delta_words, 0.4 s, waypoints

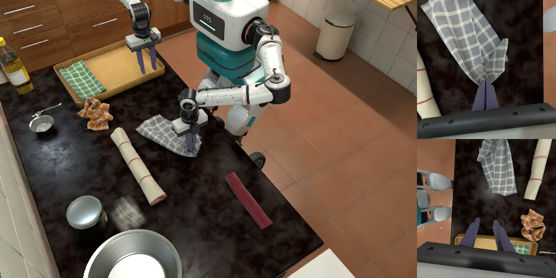R -252 935 1173, 0 100 0, -85 0 -52, 40. L -68 1090 875, 0 100 -1, 85 1 52, 2. Base. Camera 1897, 0 77 64, 100 0 0

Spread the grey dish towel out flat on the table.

L right 0 open 33 B500500500
